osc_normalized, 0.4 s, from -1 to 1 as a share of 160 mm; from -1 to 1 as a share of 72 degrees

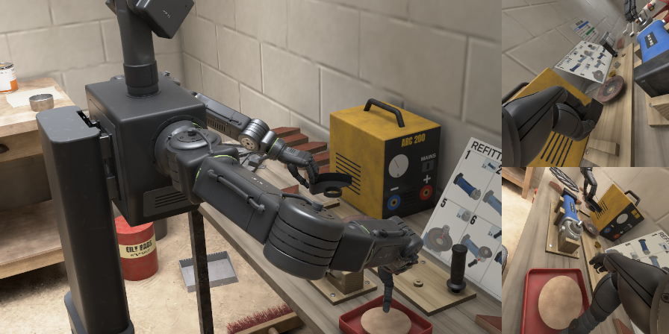R 400 -338 90, 0 0 -100, 60 80 0, 81, tips 13 -22 96, 18 101 97, 3 102 98, -11 102 95, -24 98 78. L 524 154 95, 32 -21 -92, -57 74 -37, 0, tips 14 -34 104, 17 -45 105, 3 -41 105, -11 -43 102, -23 -45 92. Base. Camera -284 -1181 856, 39 82 -41, 89 -45 -5

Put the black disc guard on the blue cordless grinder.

[0.000, 0.000, 0.000, 0.000, 0.000, 0.000, -0.99, 0.000, 0.000, 0.000, 0.000, 0.000, 0.000, 0.000, 0.000, 0.000, 0.000, 0.000, 0.000, 0.000, 0.000, 0.000, -0.270, -0.463, 0.192, 0.000, 0.000, 0.000, 1.00, 0.001, -0.025, -0.017, 0.001, 0.023, -0.011, 0.002, 0.014, -0.004, 0.000, 0.000, 0.000, -0.003, 0.008, 0.005, 0.000, 0.000, 0.000]
